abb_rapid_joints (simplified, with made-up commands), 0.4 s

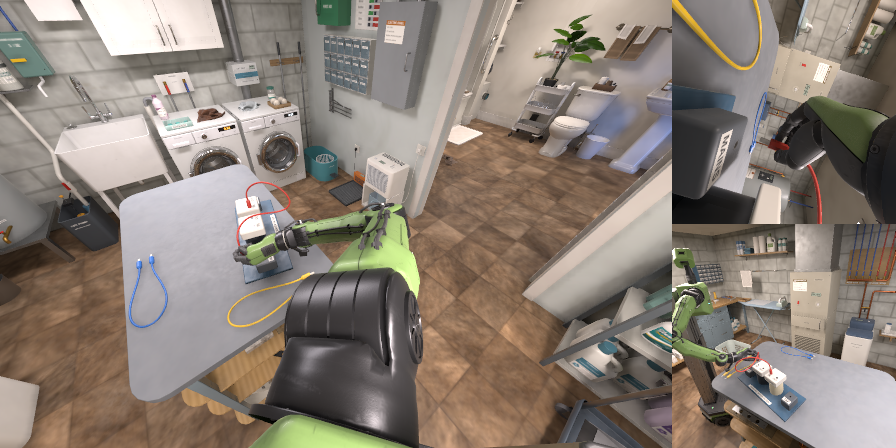R joints -25 63 83 34 -19, 472 -473 112, 92 -23 -32, 27 96 9, 10, tips 15 34 124, 24 59 125, 6 59 124, -10 43 55. Torso joints 813. Base. Head -77 44. Camera 68 -81 692, 16 -70 -69, -98 -22 0
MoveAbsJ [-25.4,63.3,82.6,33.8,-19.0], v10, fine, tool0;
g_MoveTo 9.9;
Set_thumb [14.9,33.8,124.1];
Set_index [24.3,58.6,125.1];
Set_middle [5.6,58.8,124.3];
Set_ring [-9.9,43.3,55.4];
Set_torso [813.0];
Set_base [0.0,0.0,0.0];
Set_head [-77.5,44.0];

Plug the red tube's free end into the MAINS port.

MoveAbsJ [-28.3,65.6,71.0,56.4,-26.1], v300, fine, tool0;
g_MoveTo 0.0;
Set_thumb [17.8,60.9,113.1];
Set_index [20.3,41.5,119.2];
Set_middle [5.7,47.8,119.3];
Set_ring [-9.9,43.4,55.3];
Set_torso [811.4];
